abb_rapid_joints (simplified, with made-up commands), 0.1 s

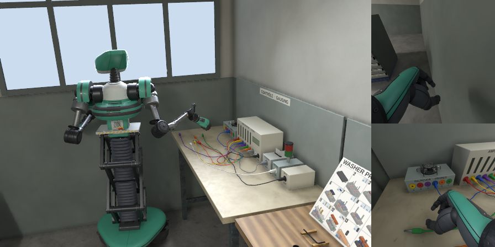R joints -41 8 54 124 10 -58 91, 183 -629 88, 58 -15 -80, -30 -95 -4, 14, tips 15 26 124, 15 67 126, 6 43 74, -10 40 66, -21 39 59. L joints -36 13 0 144 -37 -91 122, 281 364 100, 57 15 -81, 27 -96 2, 13, tips 15 -27 125, 15 -66 125, 6 -43 74, -10 -40 66, -22 -39 60. Torso joints 362. Base. Camera -2094 -369 850, 95 -4 -30, -6 -100 -5
T_ROB_R: MoveAbsJ [-41.0,8.4,54.0,123.9,10.2,-58.0,91.1], v10, fine, tool0;
T_ROB_R: g_MoveTo 14.0;
T_ROB_R: Set_thumb [15.1,26.2,124.4];
T_ROB_R: Set_index [15.1,67.3,125.5];
T_ROB_R: Set_middle [6.2,43.3,74.1];
T_ROB_R: Set_ring [-9.8,40.3,66.1];
T_ROB_R: Set_little [-21.0,38.6,59.1];
T_ROB_L: MoveAbsJ [-36.2,12.8,0.2,143.8,-37.0,-90.7,122.0], v10, fine, tool0;
T_ROB_L: g_MoveTo 12.7;
T_ROB_L: Set_thumb [14.8,-27.3,124.8];
T_ROB_L: Set_index [15.1,-66.5,125.4];
T_ROB_L: Set_middle [6.5,-43.4,74.0];
T_ROB_L: Set_ring [-10.0,-40.4,65.7];
T_ROB_L: Set_little [-21.6,-39.2,59.6];
Set_torso [362.0];
Set_base [0.0,0.0,0.0];

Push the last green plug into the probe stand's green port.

T_ROB_R: MoveAbsJ [-47.1,10.9,54.0,122.5,18.3,-50.2,85.2], v300, fine, tool0;
T_ROB_R: g_MoveTo 14.5;
T_ROB_R: Set_thumb [15.3,26.6,123.8];
T_ROB_R: Set_index [15.0,66.9,125.5];
T_ROB_R: Set_middle [6.1,43.3,74.2];
T_ROB_R: Set_ring [-9.9,40.8,65.5];
T_ROB_R: Set_little [-21.5,38.8,58.7];
T_ROB_L: Set_thumb [15.0,-27.3,124.3];
T_ROB_L: Set_index [15.0,-66.4,125.4];
T_ROB_L: Set_middle [6.4,-43.4,74.1];
T_ROB_L: Set_ring [-10.0,-40.4,65.4];
T_ROB_L: Set_little [-21.3,-39.2,59.3];
